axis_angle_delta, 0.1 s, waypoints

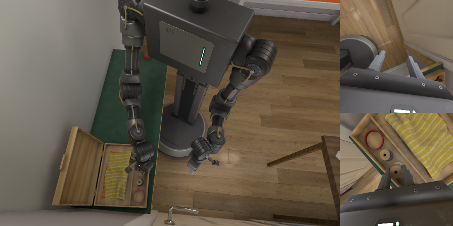R 560 13 81, 31 -1 -95, -4 -100 0, 30. L 405 258 108, 18 11 -98, 97 -18 16, 60. Base. Camera 639 200 1155, -38 -18 -91, -49 87 3

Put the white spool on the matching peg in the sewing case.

right position: -0.1 -0.3 -3.0; rotation: -0.37 0.41 -0.83 0.1; gripper: 2.3
left position: 0.0 0.0 0.0
